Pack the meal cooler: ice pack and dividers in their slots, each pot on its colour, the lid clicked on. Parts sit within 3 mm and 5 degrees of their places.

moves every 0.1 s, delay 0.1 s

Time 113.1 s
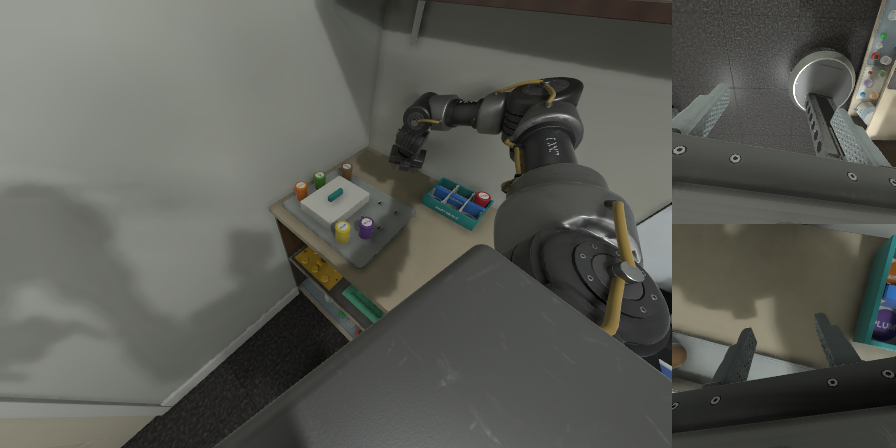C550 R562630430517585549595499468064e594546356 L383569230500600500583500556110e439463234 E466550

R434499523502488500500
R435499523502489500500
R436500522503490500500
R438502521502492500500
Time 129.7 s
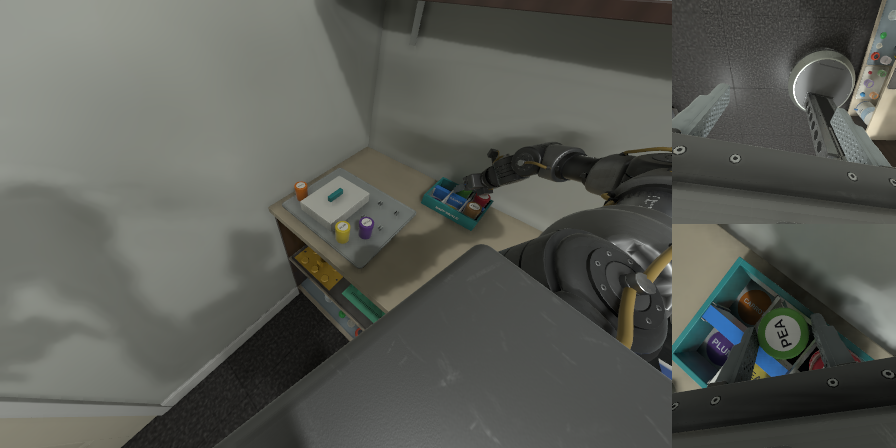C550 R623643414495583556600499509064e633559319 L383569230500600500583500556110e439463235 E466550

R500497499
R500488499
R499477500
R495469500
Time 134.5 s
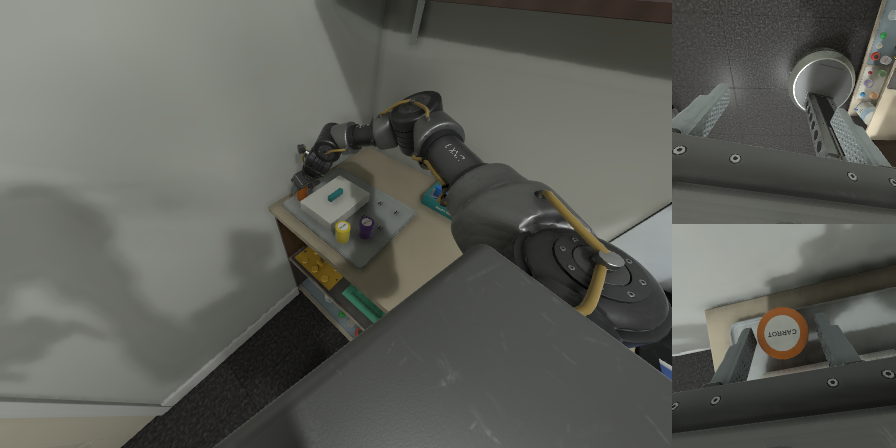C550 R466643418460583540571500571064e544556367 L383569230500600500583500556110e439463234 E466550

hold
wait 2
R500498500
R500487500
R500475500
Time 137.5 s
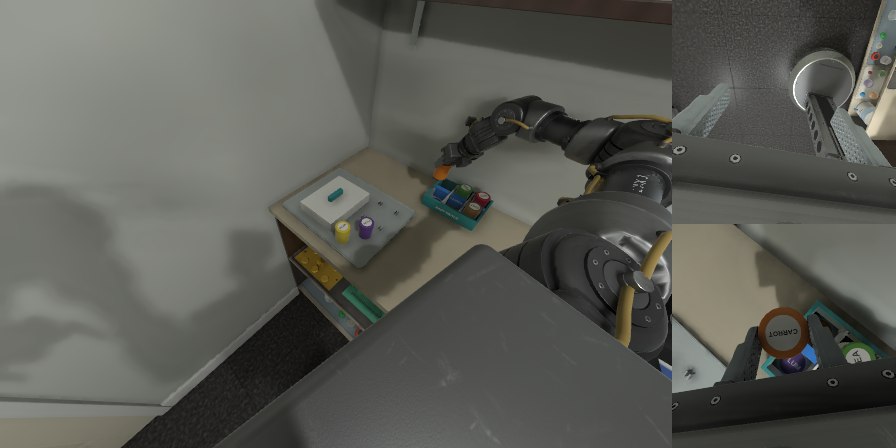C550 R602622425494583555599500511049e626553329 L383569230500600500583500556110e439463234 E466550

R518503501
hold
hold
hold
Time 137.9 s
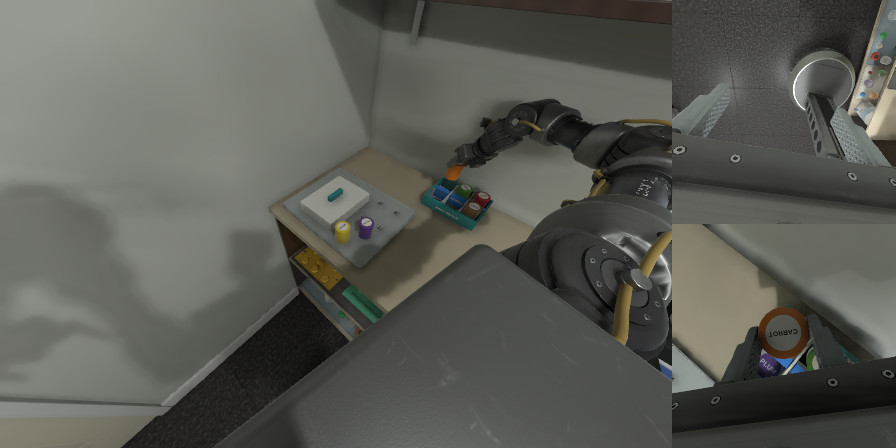C550 R612623425495583555600500510049e627553327 L383569230500600500583500556110e439463234 E466550

hold
R500512500
R500525500
R500533499
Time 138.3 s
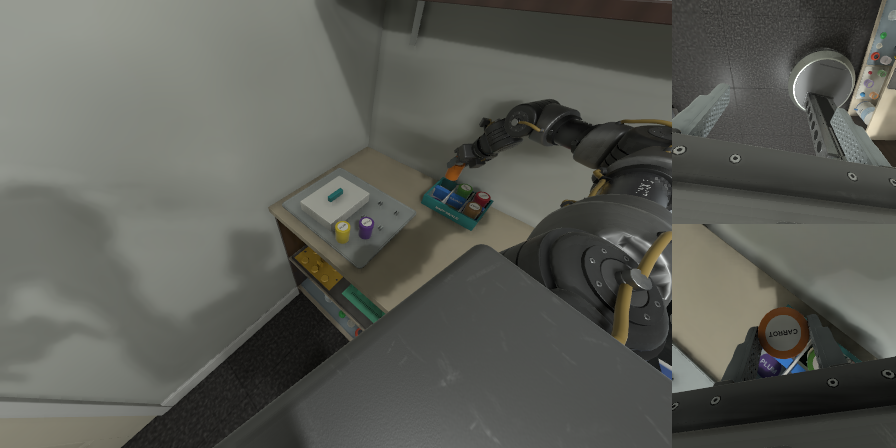C550 R612624426495583556600500509049e627553328 L383569230500600500583500556110e439463234 E466550

R499532499501500500500
R499528499
R500524499
R500517499
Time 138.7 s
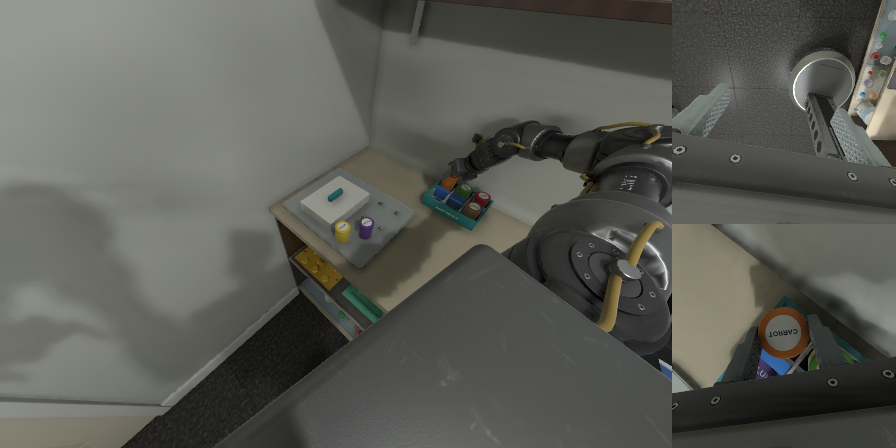C550 R612637425495583556600499509049e625554330 L383569230500600500583500556110e439463234 E466550

R500512500
R500506500
hold
hold
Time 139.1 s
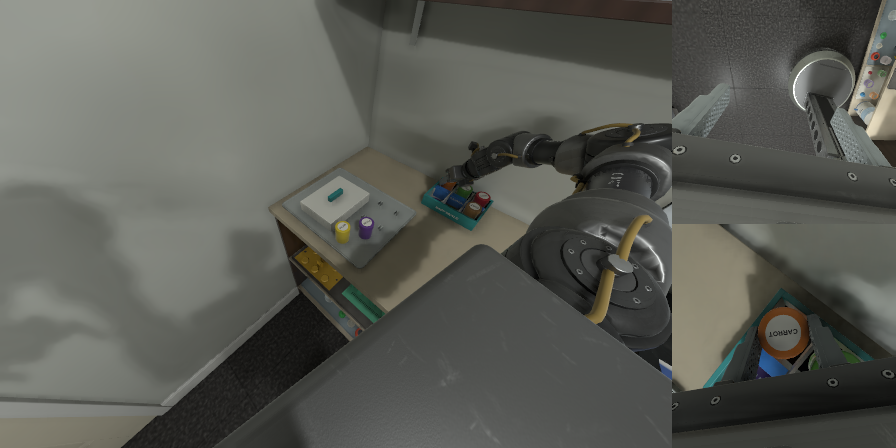C550 R612643425495583556600499509049e624555332 L383569230500600500583500556110e439463234 E466550

R500500499500500500515
hold
hold
hold
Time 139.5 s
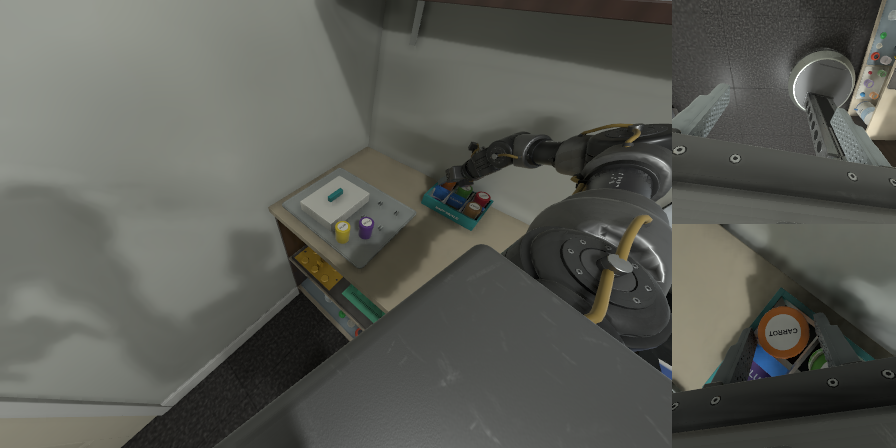C550 R612643425495582556600499509064e624555332 L383569230500600500583500556110e439463234 E466550

R500493500
R500481500
R496471499499500500500
R491467495
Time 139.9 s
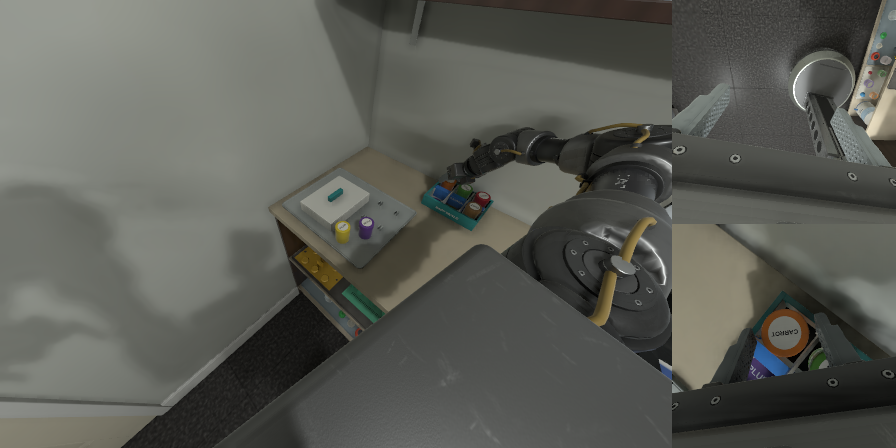C550 R612639425495583556600499509064e625554331 L383569230500600500583500556110e439463234 E466550

R477474487497500500500
R459488477495500500500
R443497470492500499500
R437502466490500499500
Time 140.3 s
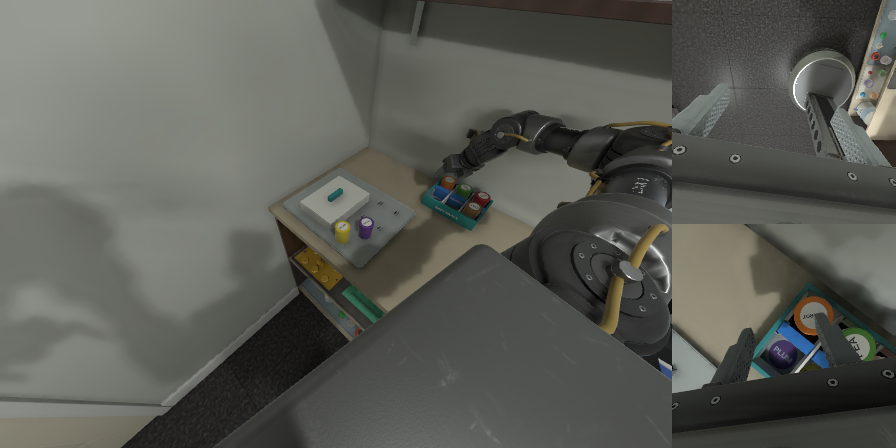C550 R600630419495585552600500509064e627553328 L383569230500600500583500556110e439463235 E466550

R436502465489500499500
R437502464488500499500
R437502464487500499500
R437502464487500499500e463489534
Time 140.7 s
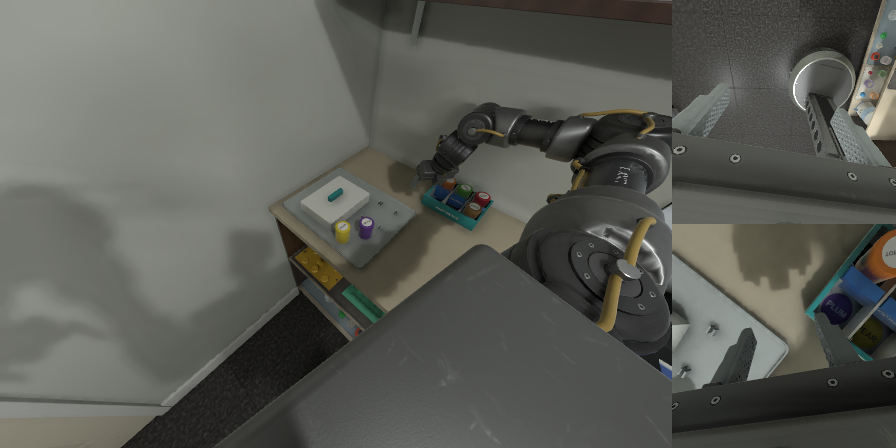C550 R575631405497592539600500509064e621552335 L383569230500600500583500556110e439463234 E466550

R437502464486500499500e458487536
R437501464486500499500e454486535
R438502463486500498500
R437501463487500498500e445487532
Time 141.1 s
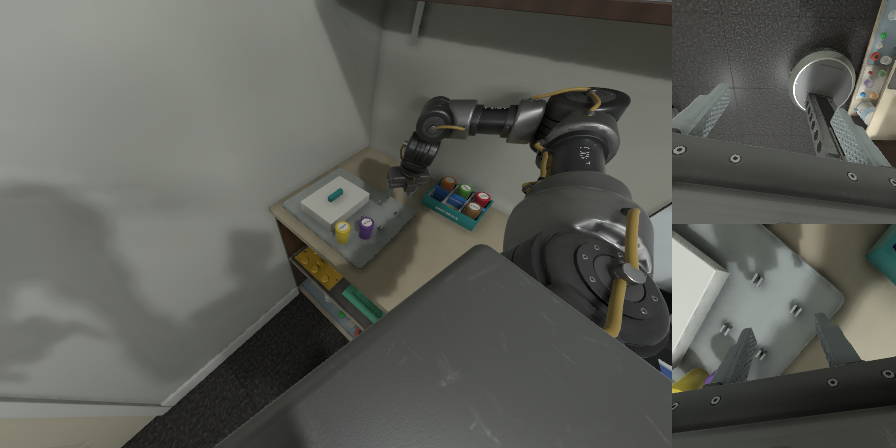C550 R550631391498597522600500509064e606547349 L383569230500600500583500556110e439463234 E466550

R437501463488500499500e443485528
R438500464489500499500e441488524
R440501465490500499500e441486519
R441502467492500500500e441488515
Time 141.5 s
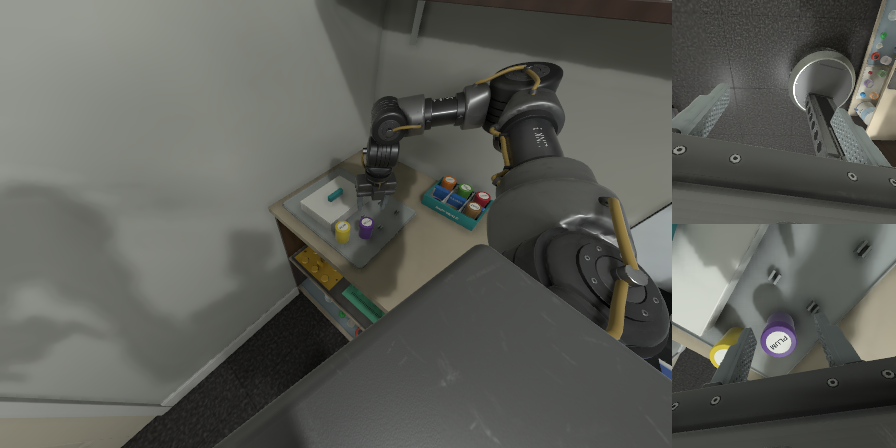C550 R525631377500600507600499509064e584542361 L383569230500600500583500556110e439463234 E466550

R450504472494500500500e449493510
R463507479
R478509487
hold
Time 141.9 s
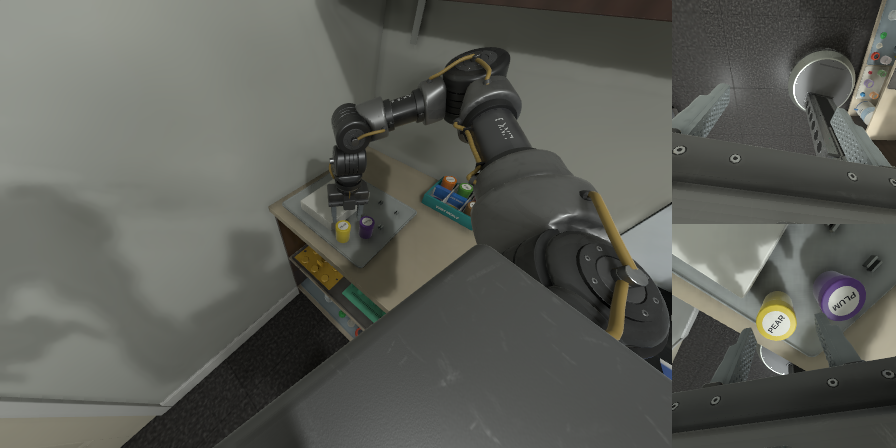C550 R507633367501600500600499509064e563538366 L383568230500600500583500556110e440463234 E466550

hold
hold
hold
R499512500
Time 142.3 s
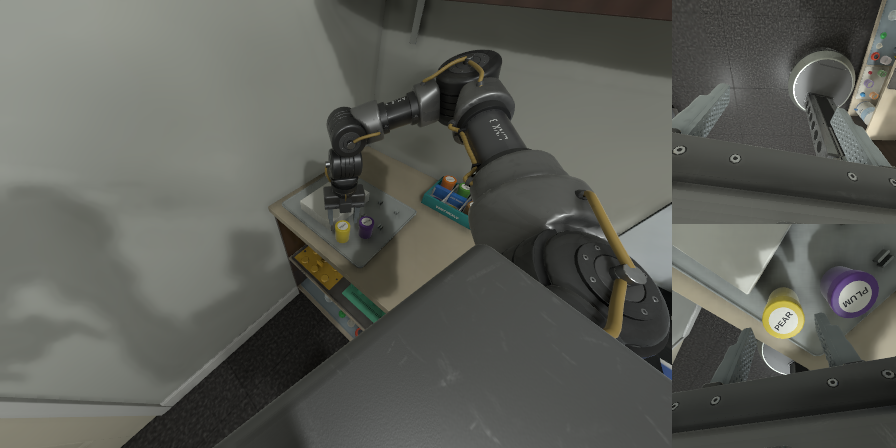C550 R506634366500600500600500509064e560539366 L383568230500600500583500556110e440463234 E466550

R500524500
R501526500
R501519500
R500510500
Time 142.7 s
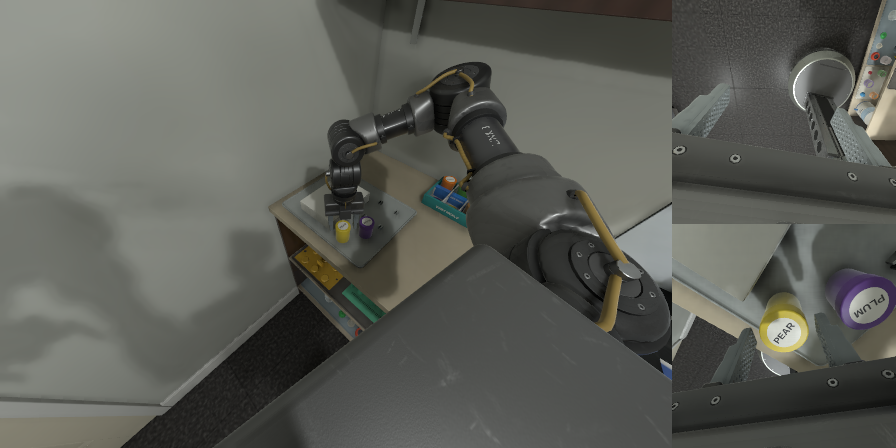C550 R506642366500600500600500509064e560544366 L383568230500600500583500556110e440463234 E466550

hold
hold
hold
hold
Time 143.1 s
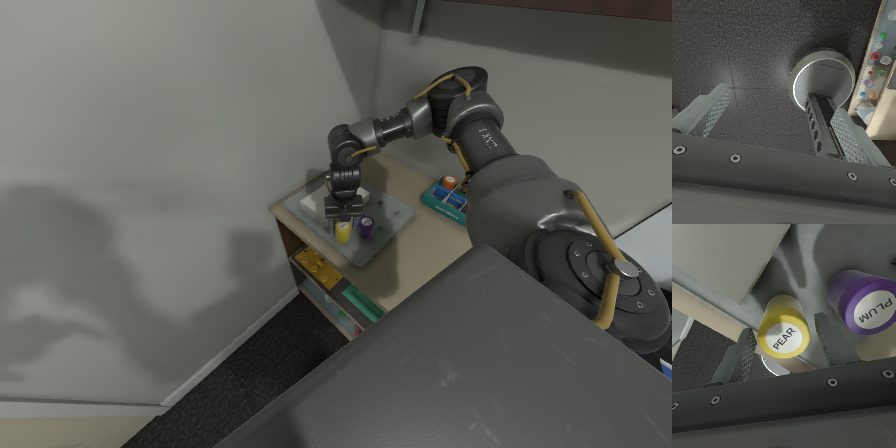C550 R506643366500600500600500509064e559546367 L383568230500600500583500556110e440463234 E466550

R500500500500500500481
hold
hold
hold
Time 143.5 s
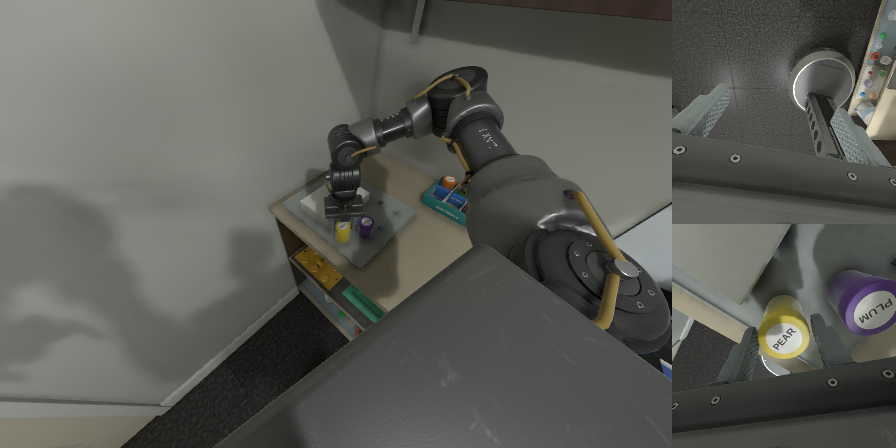C550 R506643366500600500600500509050e559546367 L383568230500600500583500556110e440463234 E466550

hold
hold
R500494500
R500483500
R500472500
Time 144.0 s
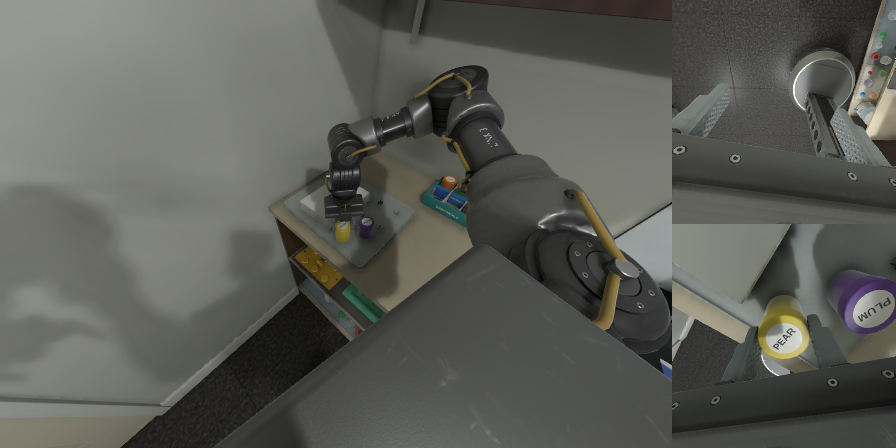C550 R506642366500600500600500509049e559545366 L383568230500600500583500556110e440463234 E466550

R500464499
R501461500499500501500
R503461501499500502500e513474495
R515469505496500507500e536480491
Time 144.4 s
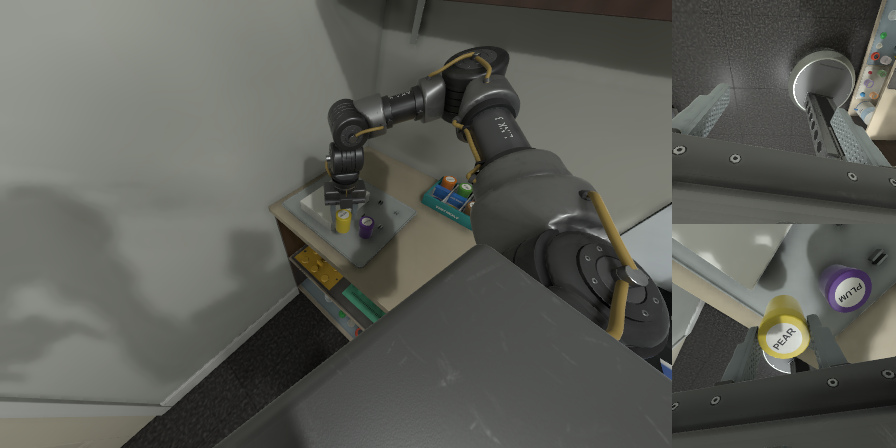C550 R506628366499600500600501509049e562538366 L383568230500600500583500556110e440463234 E466550

R534481510493500516500e573498482
R550492515491500524500
R557497518493500529500
R558498520497501527500
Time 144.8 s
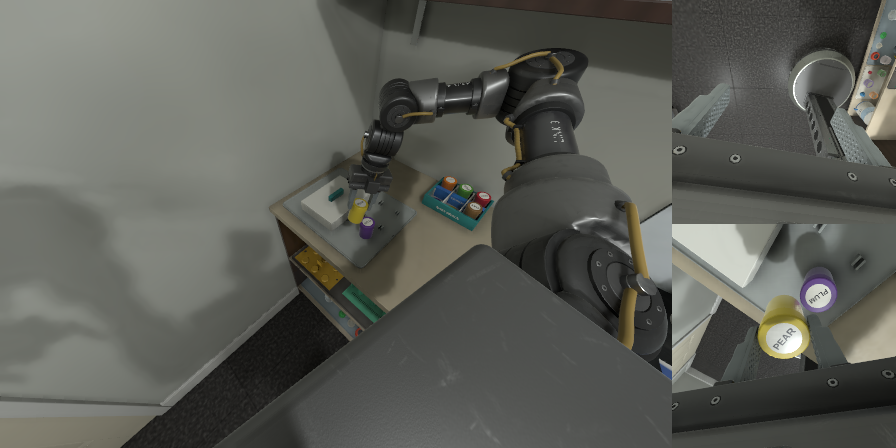C550 R520621370476597491596525509049e588537358 L383569230500600500583500556110e440463234 E466550

R557499521502502520500
R556499521507502511500
R558499522510503505500
R560499523512503501500
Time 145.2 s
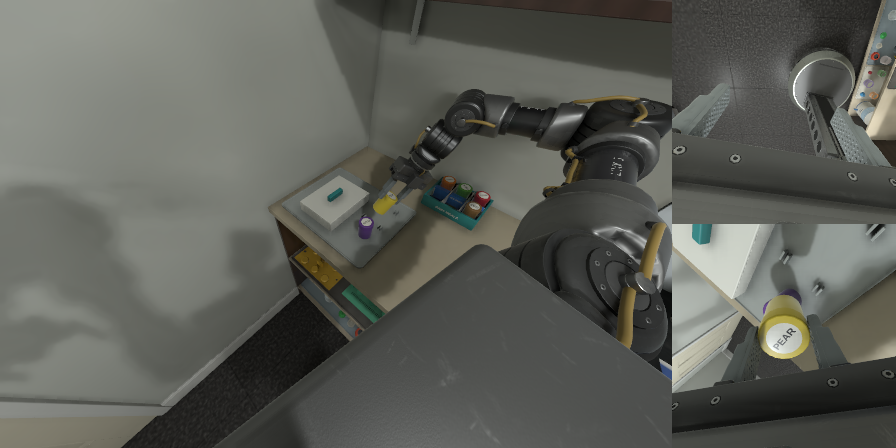C550 R543621379452588495587548508049e617548340 L383568230500600500583500556110e439463234 E466550

R563500523512503499500
R563501523511503494500
R565501522508503485500
R565500521504502478500
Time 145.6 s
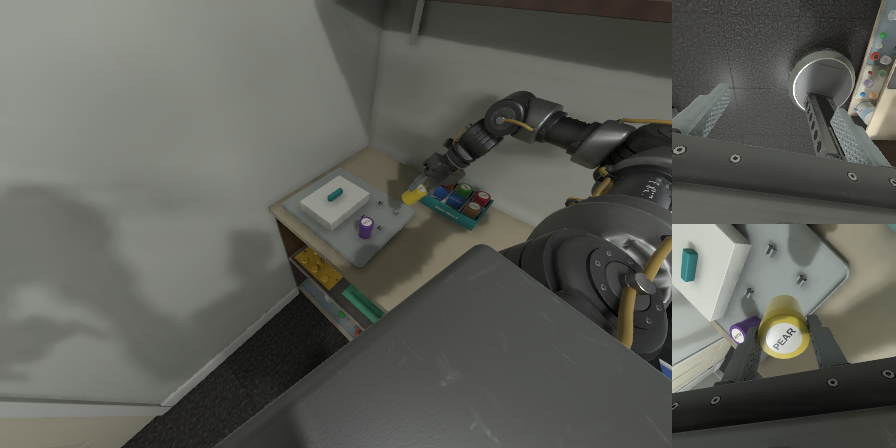C550 R568621388456589511590543512049e627553327 L383568230500600500583500556110e439463234 E466550

R565501520500501476500
R556501517497501479500
R538501511496501486500
R525501507496500490500e488492514
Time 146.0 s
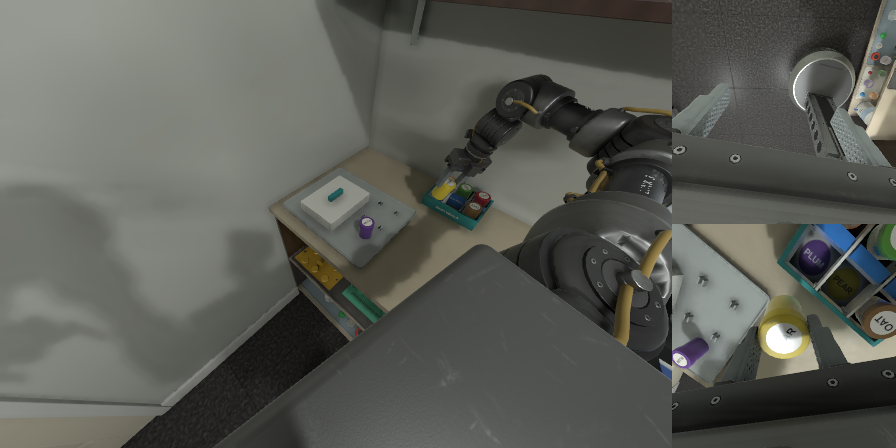C550 R593622395483598511598516510049e626551330 L383569230500600500583500556110e440463234 E466550

R519501505496500492500e489493512
R519500505497500493500e490487511 Le499500501
R519500506497500494500
R523500507496500493500
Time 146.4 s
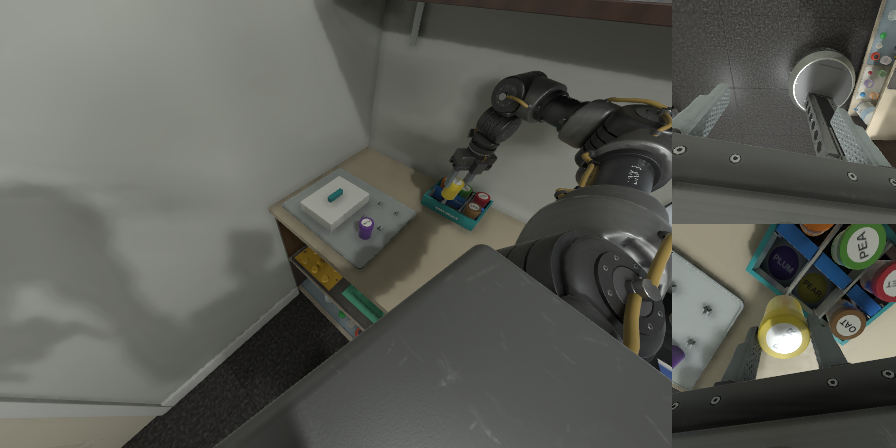C550 R600623396491599506599508510049e622549335 L383569230500600500583500556110e439463235 E466550

R527503506495500493500
R520506504496500495500
R510503502498500497500
hold
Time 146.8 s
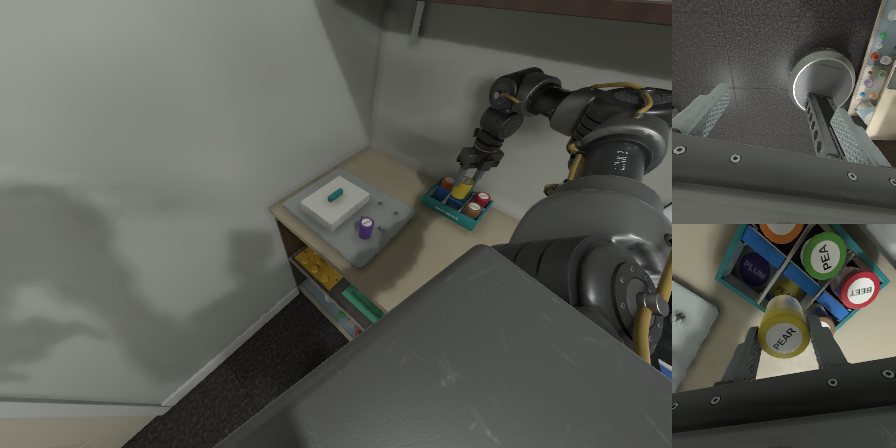C550 R609624399499600501600501510049e617544340 L383569230500600500583500556110e439463235 E466550

hold
hold
R499501500
R499512501
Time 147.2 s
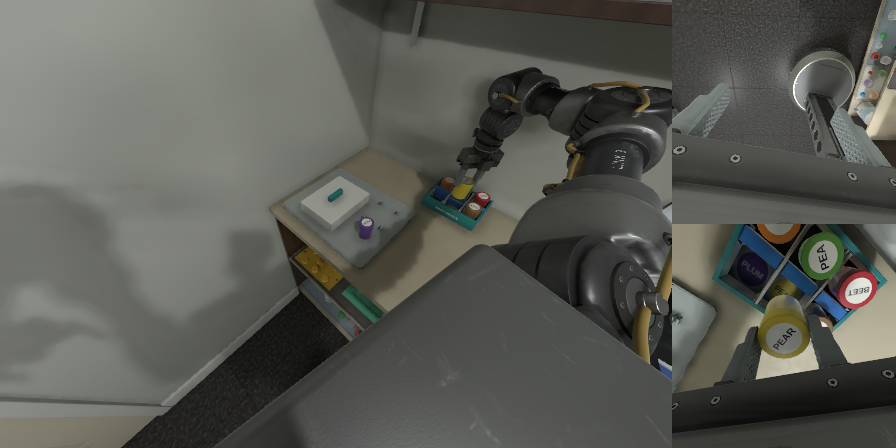C550 R610624399500600500600500510049e616544341 L383569230500600500583500556110e439463235 E466550

R500524501
R500531500
R500532500e497513504
R500528499
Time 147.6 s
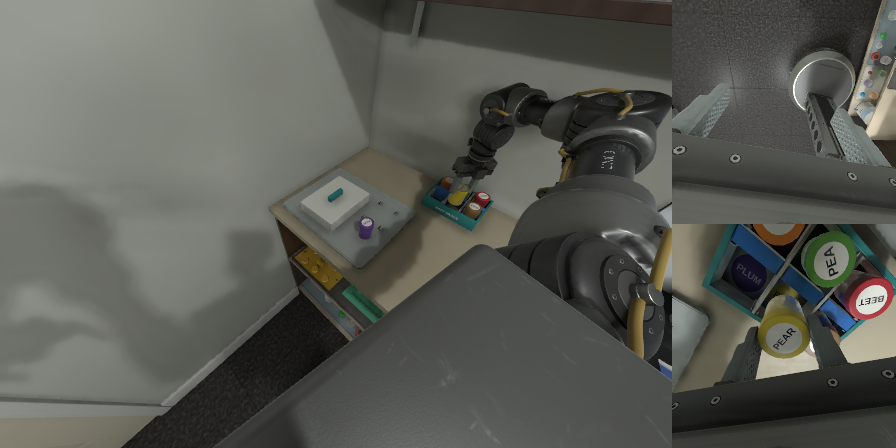C550 R610634399500600500600500510049e615546342 L383569230500600500583500556110e439463235 E466550

R501524499
R500517500
R500512499
R499506499
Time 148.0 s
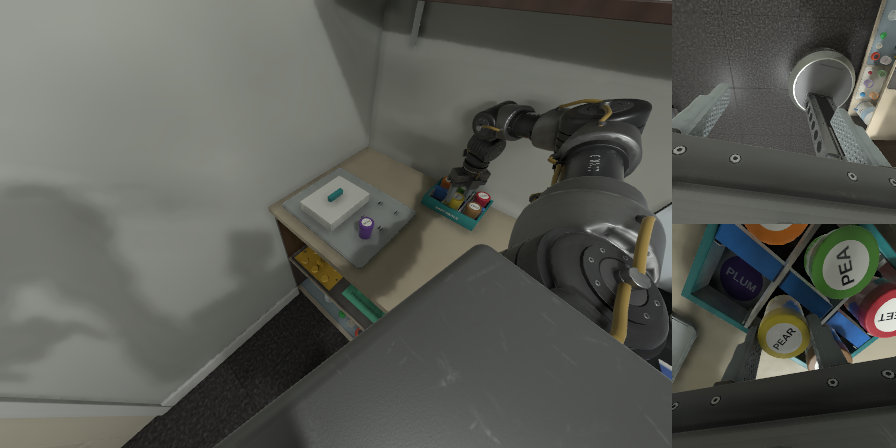C550 R610643399500600500600500510049e614550343 L383569230500600500583500556110e439463235 E466550

hold
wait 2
R500500500500500500515
hold
hold
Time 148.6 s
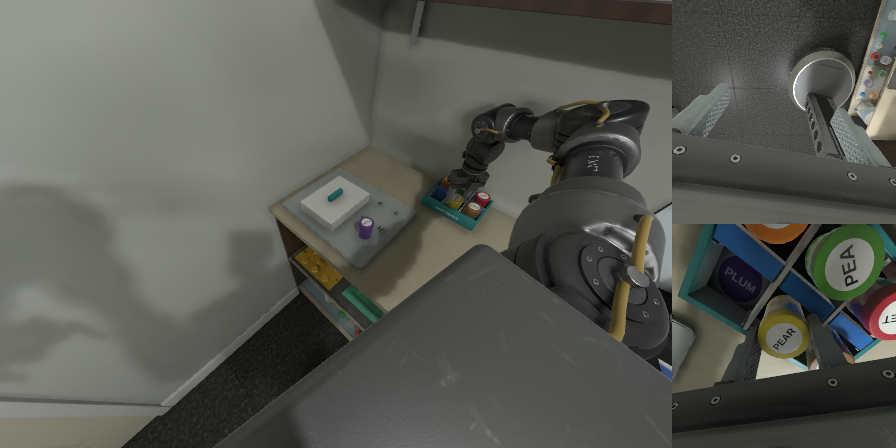C550 R610644399500600500600500510049e614550343 L383569230500600500583500556110e439463235 E466550

hold
hold
hold
R500493500
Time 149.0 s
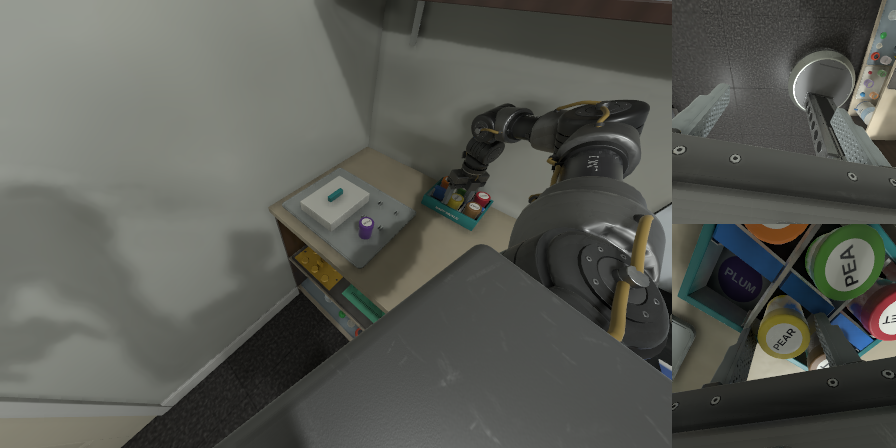C550 R610644399500600500600500510064e614550343 L383569230500600500583500556110e439463235 E466550

R500482500
R497472499
R492467497
R477473492
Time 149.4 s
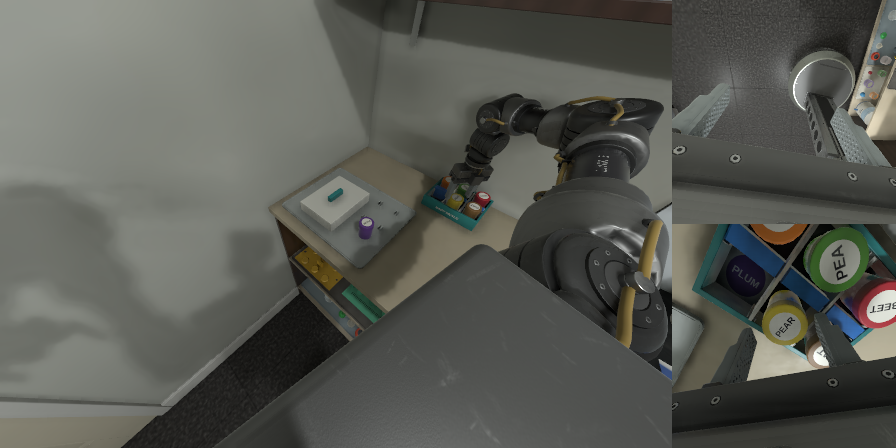C550 R609637399500600501600500509064e615549342 L383569230500600500583500556110e439463235 E466550

R457486485
R442496479
R435500477
R434501477
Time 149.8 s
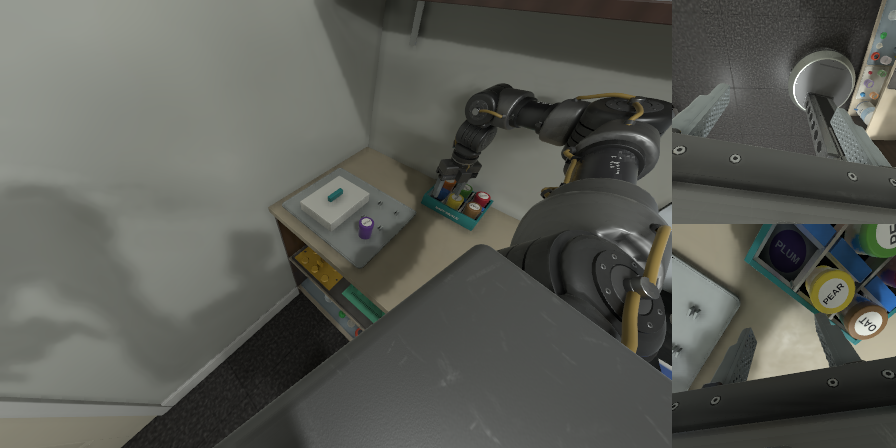C550 R592631393501600501600499510064e617548340 L383569230500600500583500556110e439463235 E466550

R434501477
R435500477
R434500476
R433500476e465489524
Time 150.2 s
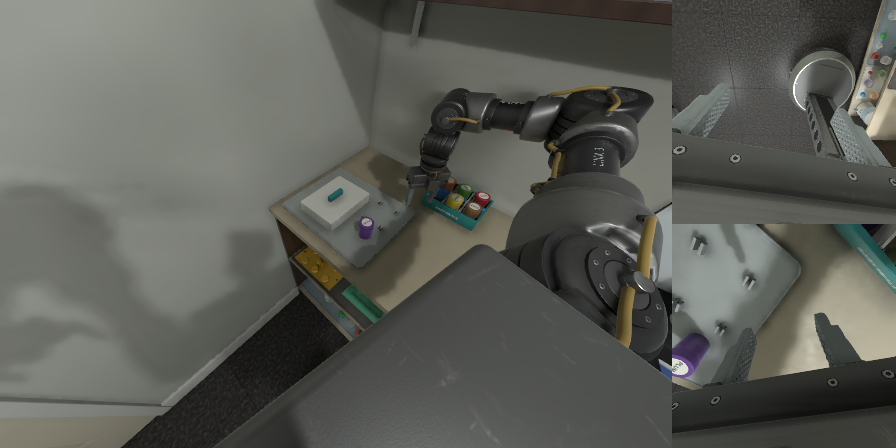C550 R569631385501600501600499510064e610546346 L383569230500600500583500556110e439463235 E466550

R433501477
R436501477
R438502477
R448505481
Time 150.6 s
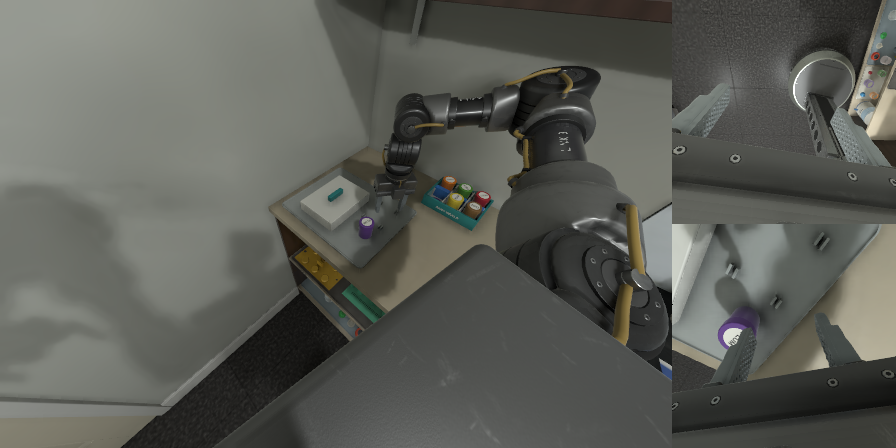C550 R540631375501600501600499510064e595542356 L383568230500600500583500556110e440463234 E466550

R462509486499500501500
R477510492
hold
R498502499
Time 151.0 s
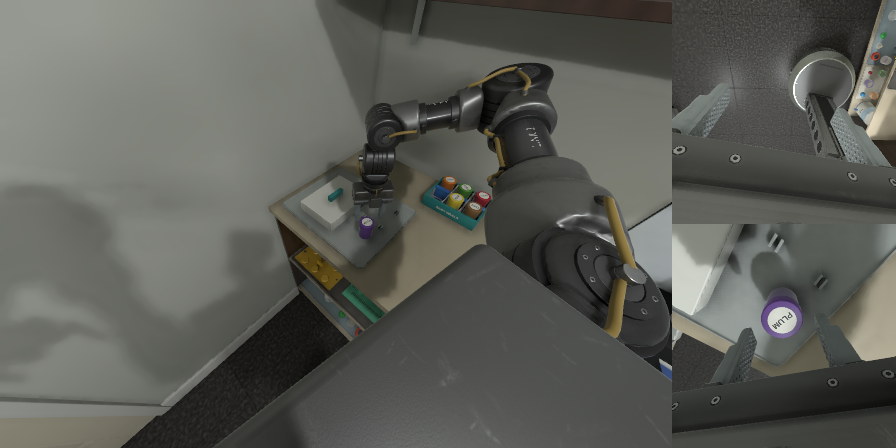C550 R526634370501600500600499510064e581543362 L383568230500600500583500556110e440463234 E466550

hold
hold
R500512500
R500523500
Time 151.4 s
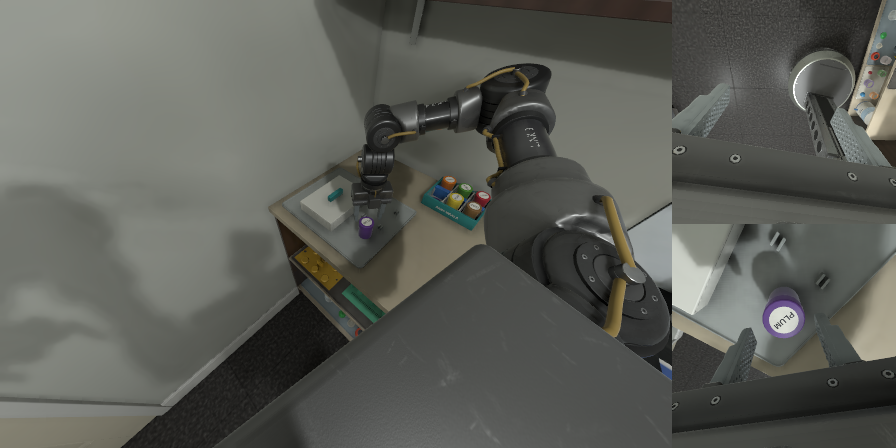C550 R525635370500600500600500510064e581543362 L383568230500600500583500556110e439463235 E466550

R501525500e494511502
R500518500
R500510500
hold
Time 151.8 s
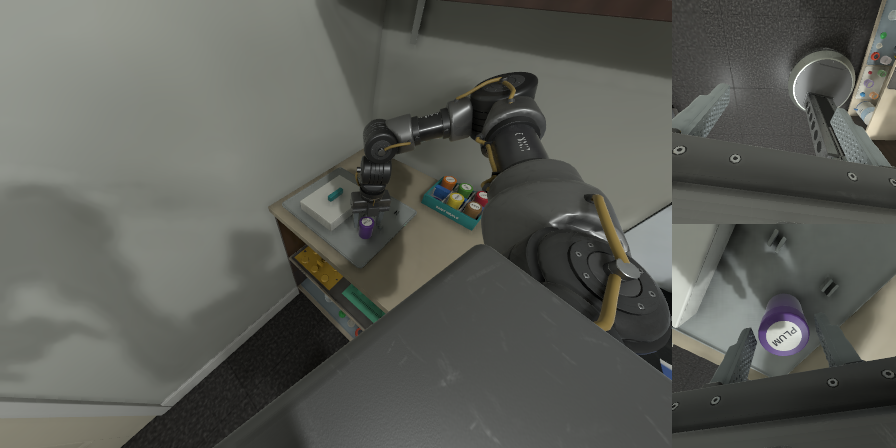C550 R526643370500600500600500510064e579547362 L383568230500600500583500556110e440463234 E466550

hold
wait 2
R500500500500500500481
hold
hold
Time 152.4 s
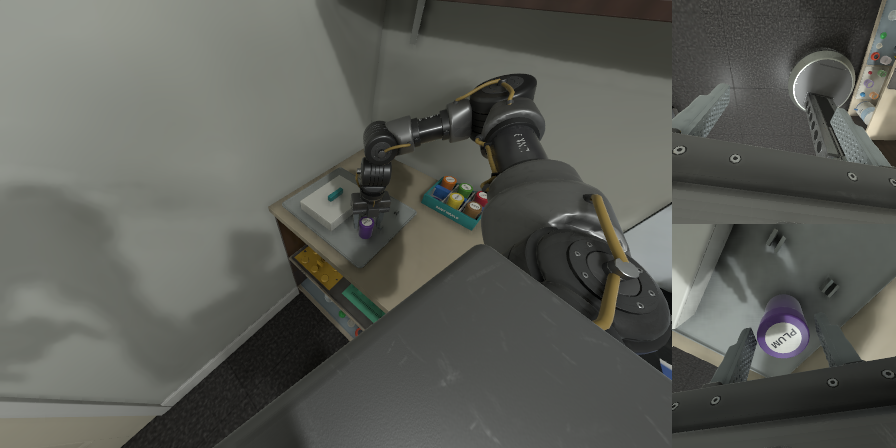C550 R526644370500600500600500510064e579547363 L383568230500600500583500556110e440463234 E466550

hold
hold
hold
R500493500
R501481501
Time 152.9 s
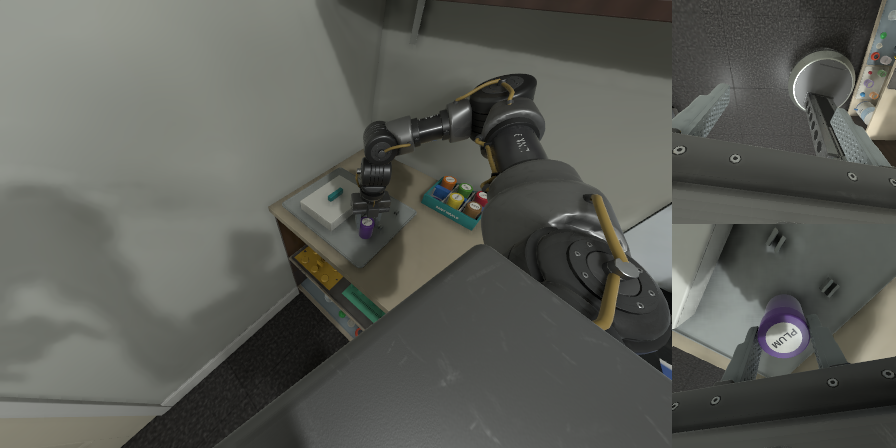C550 R526643370500600500600500510049e579547363 L383568230500600500583500556110e440463234 E466550

R511469507501500502500
R527463516501500504500
R542464524502501505500
R552470530503501505500
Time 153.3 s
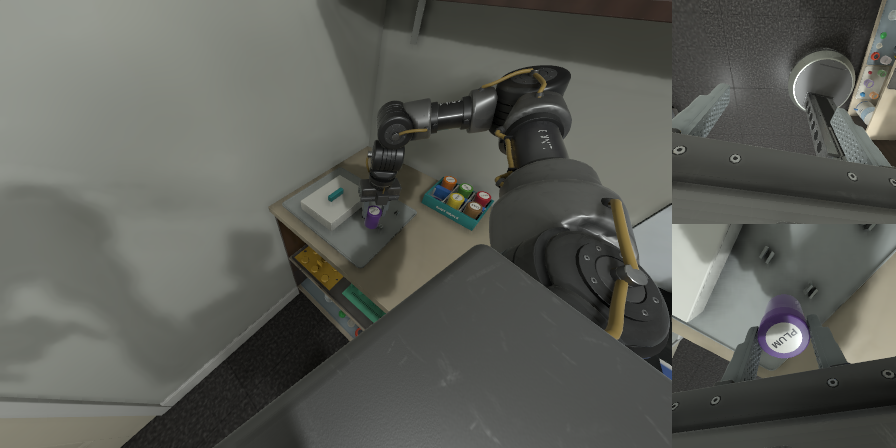C550 R531633373498600501600502510049e588543359 L383568230500600500583500556110e440463234 E466550

R556478532503500503500e546499474
R558483533503500501500e535498477
R557488534503500499500
R558494534502500498500
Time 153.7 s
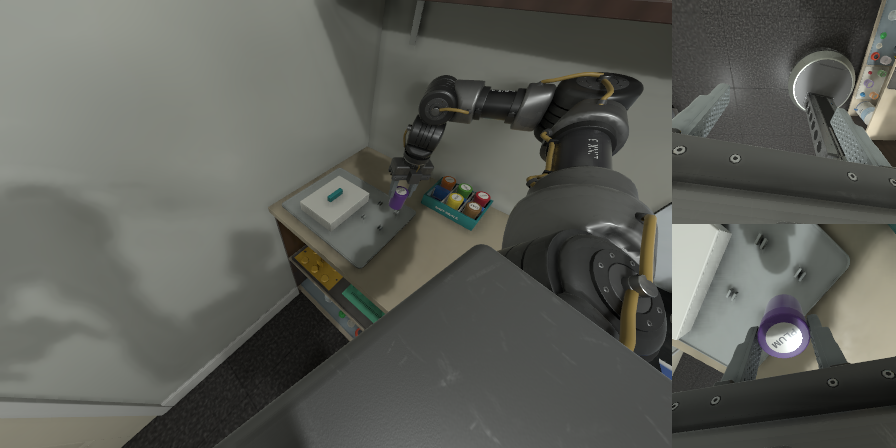C550 R555623387492600505599507509049e605542349 L383569230500600500583500556110e439463234 E466550

R560498533501500496500
R561500533500500495500
R559501532498500495500
R557501532497500496500
